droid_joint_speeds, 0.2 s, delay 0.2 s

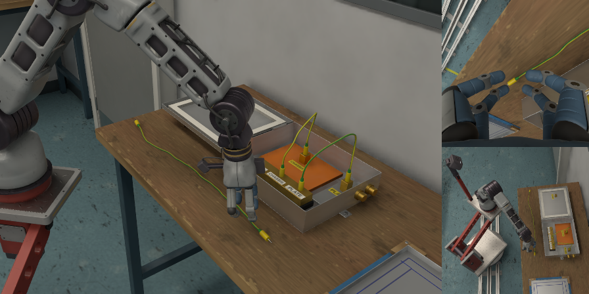R joints 98 33 100 2 39 -101, 206 -599 68, 0 -15 -99, 100 3 -1, 30, tips 18 -23 130, 18 23 131, -18 20 146, -18 -20 147. Torso joints 404. Base. Camera -618 -659 758, 84 12 -54, 15 -99 2

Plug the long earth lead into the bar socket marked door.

[-0.06, 0.18, -0.35, -0.20, 0.51, -0.42, 0.76, 0.000, 0.000, 0.000, 0.000, 0.000, 0.000, 0.000, 0.000, 0.000, 0.000, 0.000, 0.000, 0.000, 0.000, 0.000, 0.00]
